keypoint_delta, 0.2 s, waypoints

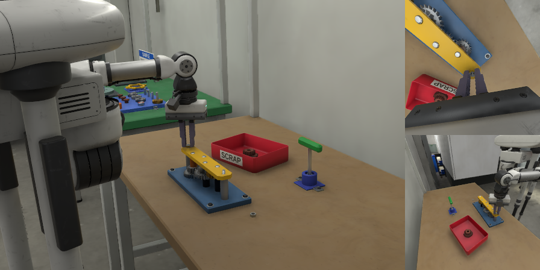R -63 421 1285, 0 100 0, -99 0 14, 12. Base. Camera 1340, -2 30 95, 100 5 0

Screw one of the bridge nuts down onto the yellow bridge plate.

R501500500490500490509500513 B500500500
